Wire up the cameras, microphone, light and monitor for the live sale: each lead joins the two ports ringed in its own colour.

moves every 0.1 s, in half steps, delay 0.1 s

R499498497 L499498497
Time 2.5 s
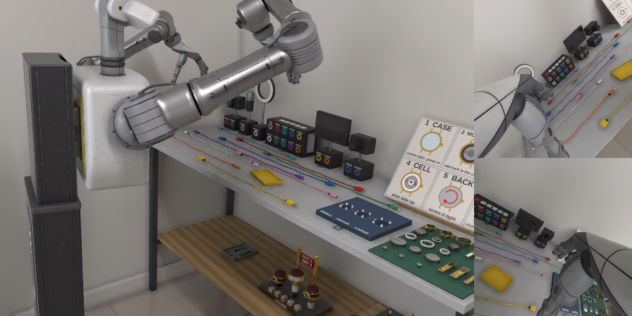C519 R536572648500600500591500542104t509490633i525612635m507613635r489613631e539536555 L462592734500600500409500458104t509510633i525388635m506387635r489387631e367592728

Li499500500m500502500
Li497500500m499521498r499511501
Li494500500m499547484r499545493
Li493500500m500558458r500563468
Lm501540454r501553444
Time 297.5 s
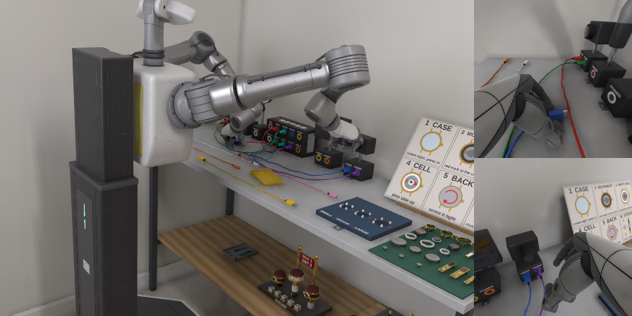C519 R602631669506581558599500489022t515524622i517577624m507547580r489544571e572548567 L513665776536581546579500439016t516472622i518427624m507453575r489456567e467564763

Lt499505500
Lm500500502
Lm500500501r500500501
hold
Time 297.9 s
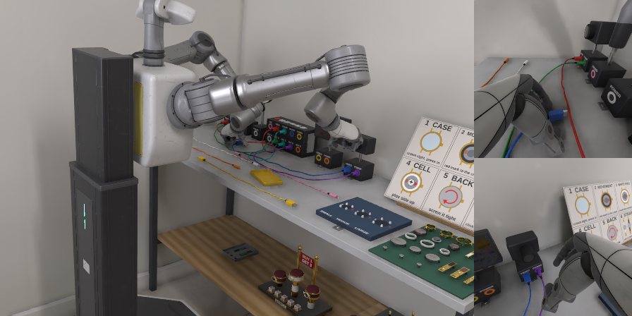C519 R602631669506581558599500489022t515524622i517577624m507547580r489544571e572548567 L513665776536581546579500439025t515478622i517421624m507453580r489456571e467564763

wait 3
L498492499
L496478499
L491466490
L479464476
L471470467
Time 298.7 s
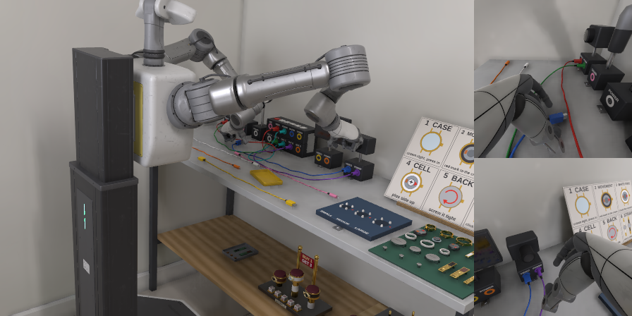C519 R602631669506581558599500489022t515524622i517577624m507547580r489544571e572548567 L512661774536581546579500439025t515478622i517421624m507453580r489456571e465560763

L470478464
L476486471
hold
hold
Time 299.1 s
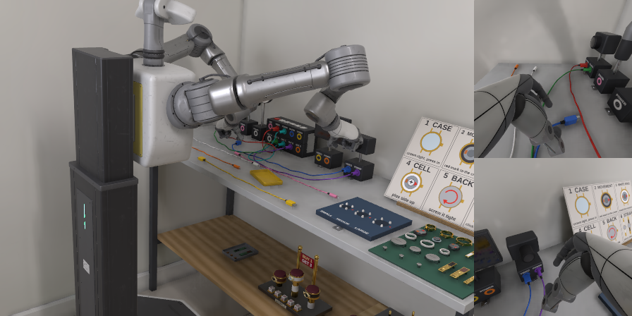C519 R602631669506581558599500489022t515524622i517577624m507547580r489544571e572548567 L507657768536581546579500439025t515478622i517421624m507453580r489456571e464557763

hold
L500500506497500497500t501496500i501504500
L502500511496502494500t501493500i501507500
L501502515494502492500t502490500i501510500
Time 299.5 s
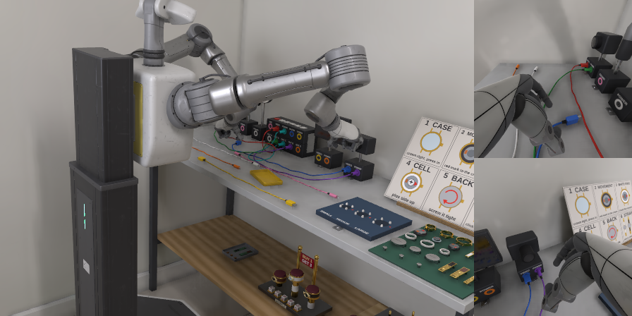C519 R602631669506581558599500489022t515524622i517577624m507547580r489544571e572548567 L508657769537581545579498438020t515475622i517424624m507453580r489456571e463557764

L501502515494500492500t501495500i501505500
L503502516494500494500t501495500i501505500
L503502516494500494500t500499500i500502500
L504502514494502492500t500496499i500505498m500500499r500500499
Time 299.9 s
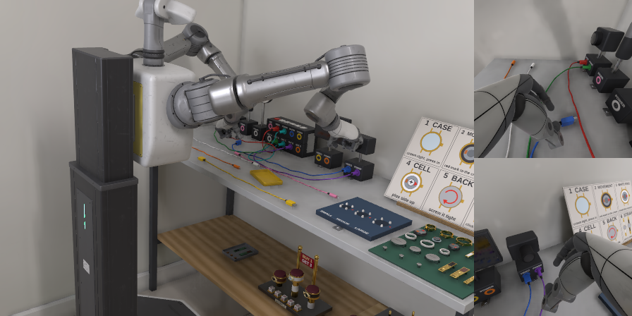C519 R602631669506581558599500489022t515524622i517577624m507547580r489544571e572548567 L509658772541581541578492439010t517468622i519431624m507453580r489456571e459557766

L502502513494502492500t501498500i500501500m500500501r500500501
L501502515494500492500t500497499i500503499m499500500r500500499
L501502515494500492500t500500501i500500501m500500501r500500501
L504502514494500494500
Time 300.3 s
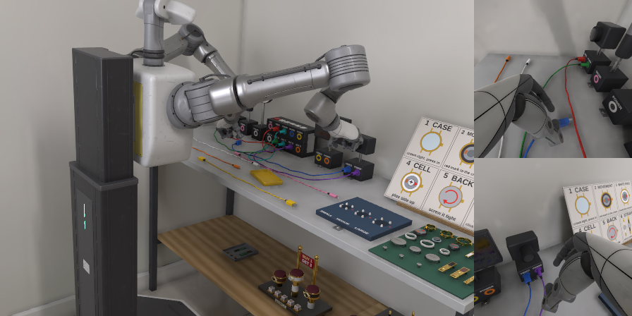C519 R602631669506581558599500489022t515524622i517577624m507547580r489544571e572548567 L510658775546580538578485439006t517466622i518434623m506453580r489456571e454557768

L504502514496500494500
L502506511496502494500
L501510511496502494500t500499500
L498516506
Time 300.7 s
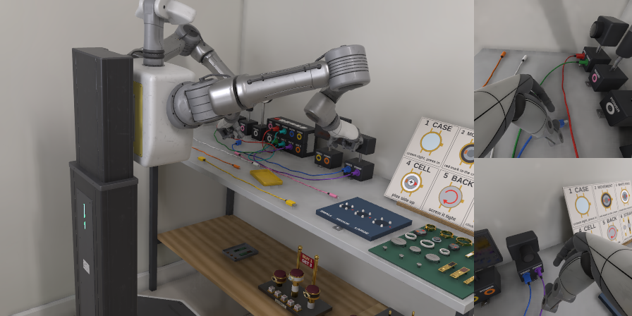C519 R602631669506581558599500489022t515524622i517577624m507547580r489544571e572548567 L511660777549580535576479439007t517466623i518433624m507453580r489456572e451558770

L497518501e511512498
L499512497
hold
L501506498
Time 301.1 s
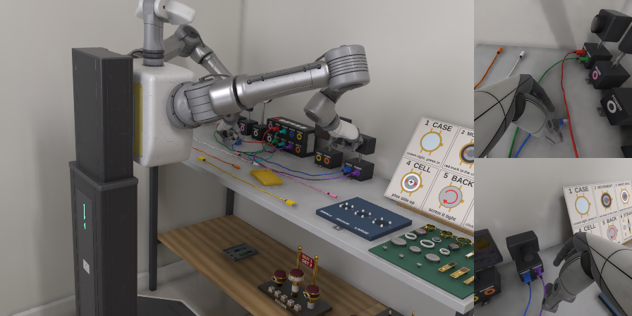C519 R602631669506581558599500489022t515524622i517577624m507547580r489544571e572548567 L512662778550579534576478439005t517465622i518433624m507453580r489456572e452559770

L504506495t500502501
L504506493
L507506492t499504502
hold
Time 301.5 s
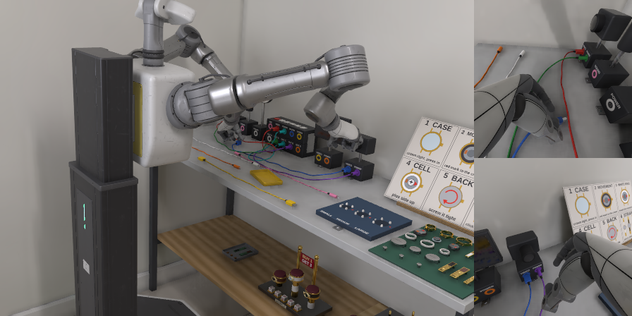C519 R602631669506581558599500489022t515524622i517577624m507547580r489544571e572548567 L513662777550579534576478439003t518463621i518433624m507453580r489456572e454559769

Lt499505503
L498510499t499504503
L498512499t500501501
L498508499
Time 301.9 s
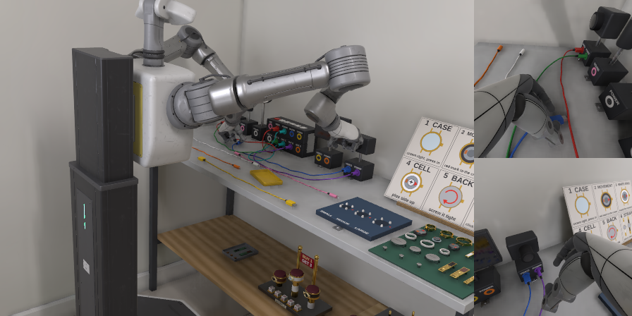C519 R602631669506581558599500489022t515524622i517577624m507547580r489544571e572548567 L513664776550580534576478439009t516469624i518433624m507453580r489456572e455561769

L496506499t501498499
Lt501497499
L499500497
L501498496502500501500
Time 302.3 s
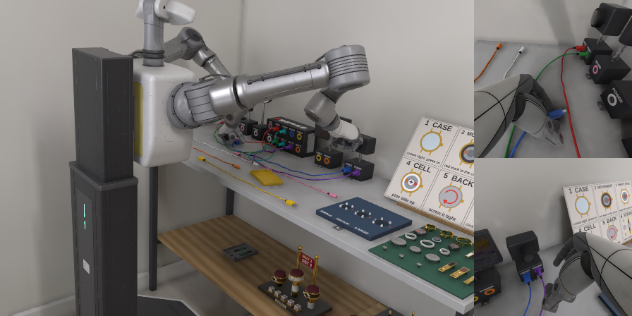C519 R602631669506581558599500489022t515524622i517577624m507547580r489544571e572548567 L513665776550580534576478439007t517467623i518433624m507453580r489456572e455561769

L503500497503500503500
L503500497506500506500
L501500496508500509500
L501500498509500511500
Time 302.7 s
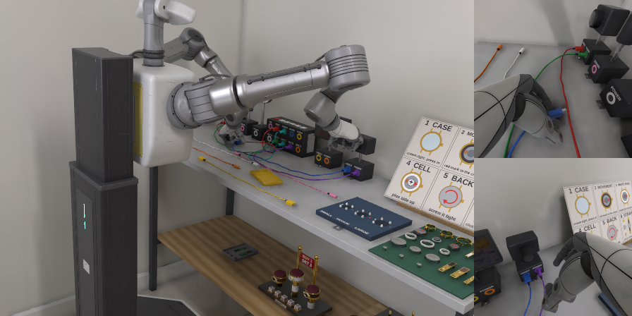C519 R602631669506581558599500489022t515524622i517577624m507547580r489544571e572548567 L514665776547580536577483438006t517466623i518433624m507453580r489456572e459562767

L501500498509500511500
L499502497509500510500
L499502497509500510500
L500502500509498510500
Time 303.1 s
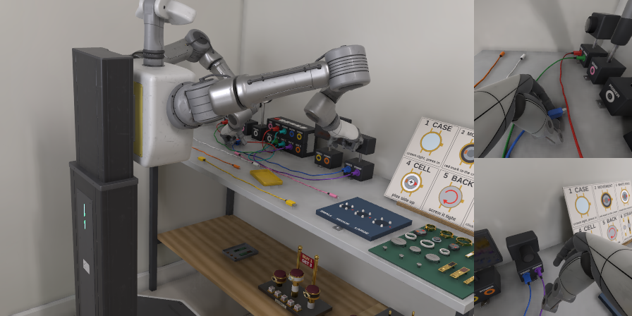C519 R602631669506581558599500489022t515524622i517577624m507547580r489544571e572548567 L514666776541581541578493437006t517466623i518433624m507453580r489456572e464564765

L500502500508498509500
L498502499504500506500
hold
hold
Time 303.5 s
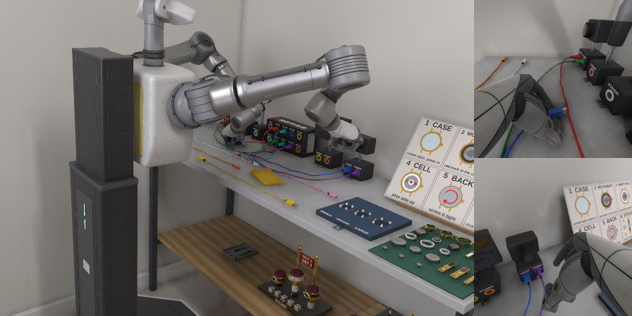C519 R602631669506581558599500489022t515524622i517577624m507547580r489544571e572548567 L514666776537581545578500438006t517465622i518433624m507453580r489456572e467565763

Lt500496500i500504500
Lt501495500i501505500
Lt501495500i501505500
Lt501495500i501505500
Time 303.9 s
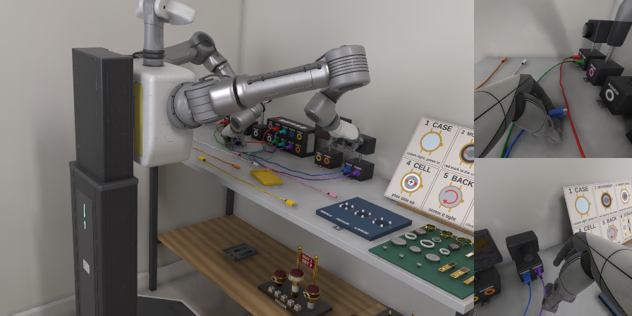C519 R602631669506581558599500489022t515524622i517577624m507547580r489544571e572548567 L514666776537581545578500438001t518462622i519436624m507453580r489456572e467565763

Lt500497499i500503498r500500499
Lt501493497i501508496m500500497r500500497
Lt501488496i501512494
Lt501491497i501509496m500500496r500500497
